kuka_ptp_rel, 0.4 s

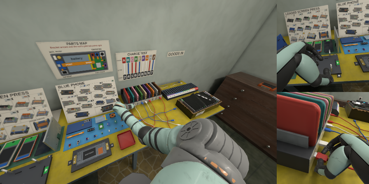R joints 34 8 9 57 -16 -96 161, 552 -419 820, 49 -28 -82, -46 -89 3, 6, tips 13 26 91, 15 50 92, 5 38 53. L joints -8 58 9 129 89 -68 59, 375 290 1013, 2 -57 -82, -100 -4 0, 14, tips 14 -21 90, 14 -58 92, 5 -36 62. Torso joints 318. Base. Head -43 36. Camera 85 -58 1461, 56 -55 -61, -68 -73 4

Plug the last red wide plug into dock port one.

R: PTP_REL {A1 -7.66, A2 0.67, A3 -3.57, A4 12.08, A5 4.10, A6 0.54, A7 -5.24}
R: GRIP(11.7)
R: SET_thumb({thumb_x -0.4, thumb_y -3.9, thumb_z 0.1})
R: SET_index({index_x -0.2, index_y 4.5, index_z 0.3})
L: PTP_REL {A1 -0.30, A2 -0.06, A3 0.20, A4 0.14, A5 0.01, A6 0.08, A7 -0.14}
L: GRIP(13.9)
